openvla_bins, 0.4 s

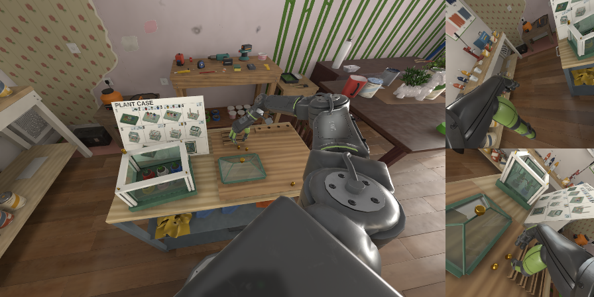R 89 -43 785, 0 68 74, -96 20 -18, 30, tips 15 25 124, 24 69 125, 6 69 125, -10 40 66, -22 39 59. L -493 295 110, 0 67 74, 63 58 -53, 96, tips 15 12 123, 21 -106 124, 4 -106 125, -13 -107 122, -28 -104 102. Base. Head -39 48. Camera 625, 0 -67 -74

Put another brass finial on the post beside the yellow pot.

129 128 130 129 128 128 79 128 128 128 128 128 128 128 128 128 128 128 128 128 128 128 128 128 128 128 128 128 255 128 128 128 128 128 128 128 128 128 128 128 128 128 128 128 128 128 128 128 128
